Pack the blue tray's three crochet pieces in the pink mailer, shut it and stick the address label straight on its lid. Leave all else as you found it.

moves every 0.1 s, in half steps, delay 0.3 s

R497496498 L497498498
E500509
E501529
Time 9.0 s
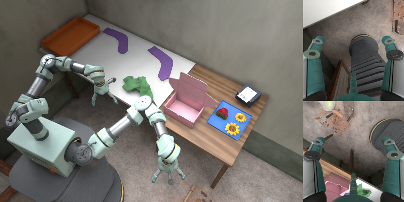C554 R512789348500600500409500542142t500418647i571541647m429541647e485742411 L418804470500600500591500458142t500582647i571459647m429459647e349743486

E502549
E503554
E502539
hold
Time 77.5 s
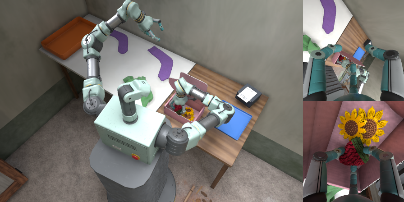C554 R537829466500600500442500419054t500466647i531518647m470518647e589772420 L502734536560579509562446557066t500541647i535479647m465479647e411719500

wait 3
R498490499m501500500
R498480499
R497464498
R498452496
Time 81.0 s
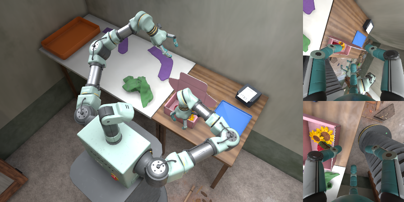C554 R535800424500600500424500435066t500458647i535521647m465521646e580753373 L519734501561579495574446541066t500541647i535479647m465479647e424720488

hold
hold
hold
R512492502501498498500t500498500i502501500m498501500
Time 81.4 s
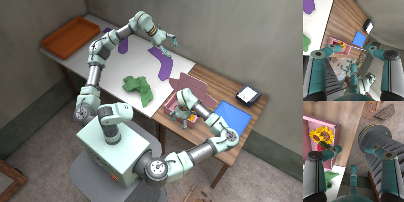C554 R535800424500600500424500435066t500458647i535521647m465521646e580753373 L520734501561579495574446541066t500541647i535479647m465479647e424720487

R533486507501496498500t500490500i509505500m491505500
R567476514503494497500t500482500i516509500m484509500
R592468521503492497500t500476500i521512500m478512500
R612462523506490496500t500474500i523513500m476513500 L498498499
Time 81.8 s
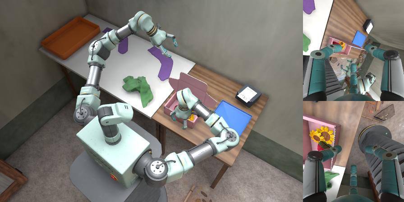C554 R536800424500600500425500434068t500457647i536521647m464521646e580753373 L519734501561579495574446541066t500541647i535479647m465479647e424720487

R621458524506488496500t500478500i521512500m479512500
R624456525506488494500i514508499
R626456526504488493500
R626456526504488493500t500498500
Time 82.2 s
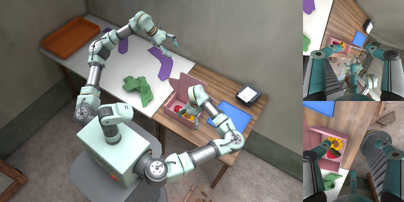C554 R553795428502600502428503430127t500428647i561536648m438535647e583748367 L520734501561579495574446541066t500541647i535479647m465479647e424720487

R626458526506488494500
R624458525506488494500
R623458529506488494500
R610454544506488494500
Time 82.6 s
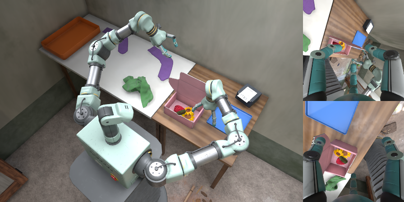C554 R575788433504600505434507425142t500418647i571541647m429541647e584740362 L519734501561579495574446541066t500541647i535479647m465479647e423720488

R588458559506488494500
R527468575504490493500
R467482584
R419494584
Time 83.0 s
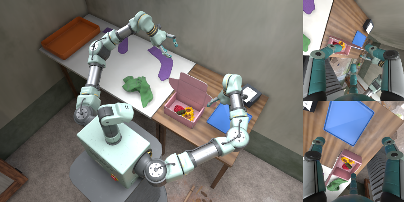C554 R596782439506599509439511421142t500418647i571541647m429541647e583734364 L520734501561579495574446541066t500541647i535479647m465479647e423720488

R399500580e462516569
R395502574
R393504574
R395504574
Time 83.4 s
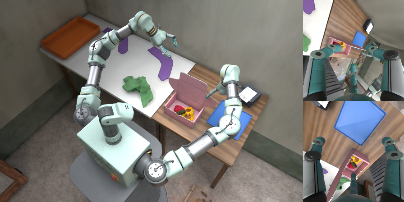C554 R592779453508599511442513419142t500418647i571541647m429541647e577731377 L519734501561579495574446541066t500541647i535479647m465479647e423720488

R393504574
R395502572
R399504569
R420510562
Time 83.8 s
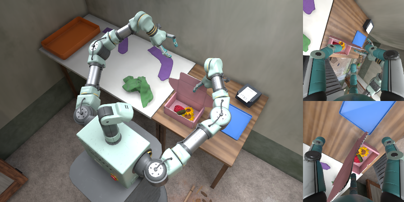C554 R576780464508599511442514419142t500418647i571541647m429541647e569732389 L519734501561579495574446541066t500541647i535479647m465479647e423720488

R445518549
R473526531
R485528512
R488526492504500499500
